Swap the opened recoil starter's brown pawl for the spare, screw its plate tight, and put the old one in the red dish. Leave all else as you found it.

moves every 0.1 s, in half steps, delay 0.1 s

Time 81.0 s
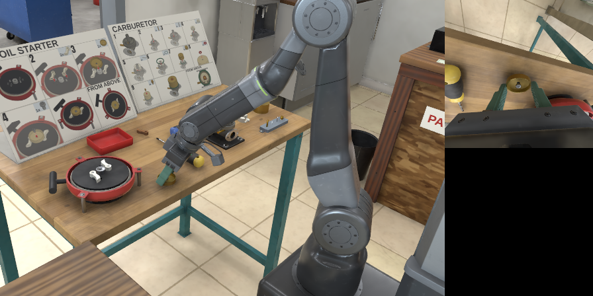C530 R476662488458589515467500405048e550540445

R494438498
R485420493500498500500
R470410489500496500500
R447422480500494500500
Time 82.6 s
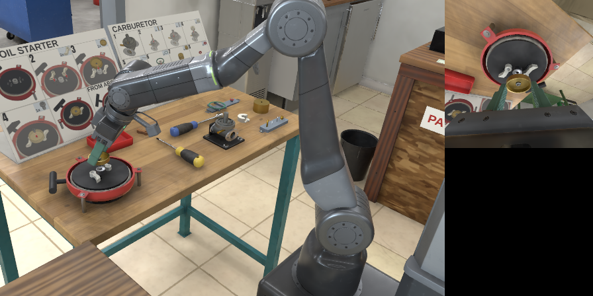C530 R436642474456590507484500401048e538544442

hold
R504496501
hold
hold
R503498500
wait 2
R504508501
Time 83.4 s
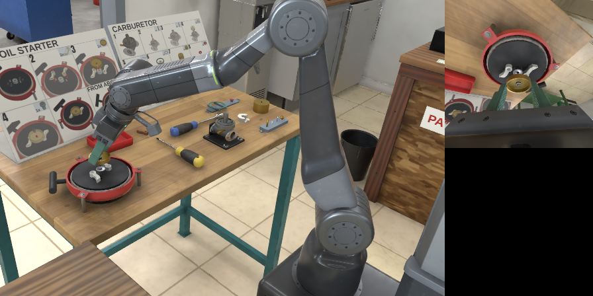C530 R437641474456590507484500401048e538544442

R504518501
R504518501
R504514501
R503512500
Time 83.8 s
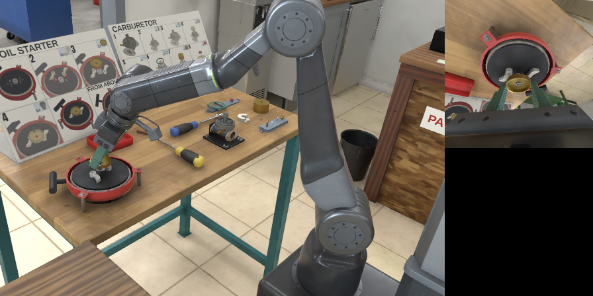C530 R437645475456590507484500401048e537544442

R503512500
R503512500
R503510500
R503506500
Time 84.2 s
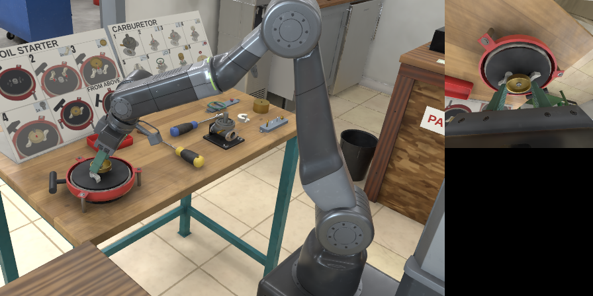C530 R437647475456589507484500401048e536545442

R503504500500500500500
hold
hold
R506498499500500500514
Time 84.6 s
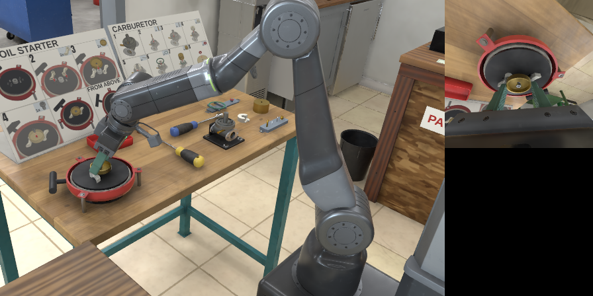C530 R437648475455589507484500401048e535545442

hold
hold
hold
hold
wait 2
